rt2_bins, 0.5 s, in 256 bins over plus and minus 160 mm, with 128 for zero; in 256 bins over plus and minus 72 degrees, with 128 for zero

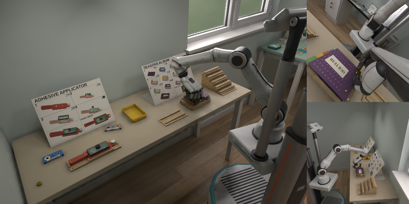R 465 284 57, 1 -1 -100, -86 -51 0, 7, tips 25 46 154, 25 84 157, 9 64 89, -14 61 79, -31 59 72. Base. Camera -716 944 924, 80 -25 -54, -32 -95 -4

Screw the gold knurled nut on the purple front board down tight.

0 128 128 128 128 128 107 239 127 122 130 127 135 131 128 128 128 128 128 128 128 128 128 128 128 128
